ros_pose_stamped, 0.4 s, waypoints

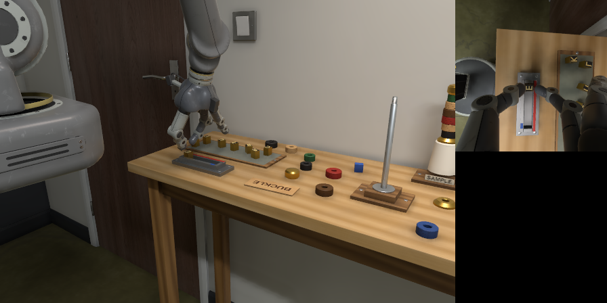R 512 169 66, 2 36 -93, 99 11 7, 17, tips 0 -23 175, 30 118 163, 0 17 176, -30 119 162. Camera -72 -559 348, 67 67 -32, 70 -71 -2
pose: {position: {x: 0.5121, y: 0.1687, z: 0.0665}, orientation: {x: -0.652, y: -0.737, z: -0.144, w: 0.111}}
gripper: {position: 0.0169}
thumb: {thumb_x: 0.0000, thumb_y: -0.0230, thumb_z: 0.1750}
index: {index_x: 0.0303, index_y: 0.1178, index_z: 0.1629}
middle: {middle_x: 0.0000, middle_y: 0.0172, middle_z: 0.1763}
ring: {ring_x: -0.0303, ring_y: 0.1193, ring_z: 0.1618}

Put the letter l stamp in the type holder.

pose: {position: {x: 0.5516, y: 0.1927, z: 0.0802}, orientation: {x: -0.481, y: -0.854, z: -0.198, w: 0.001}}
gripper: {position: 0.0150}
thumb: {thumb_x: 0.0000, thumb_y: -0.0223, thumb_z: 0.1759}
index: {index_x: 0.0303, index_y: 0.1245, index_z: 0.1565}
middle: {middle_x: 0.0000, middle_y: 0.0202, middle_z: 0.1781}
ring: {ring_x: -0.0303, ring_y: 0.1246, ring_z: 0.1573}
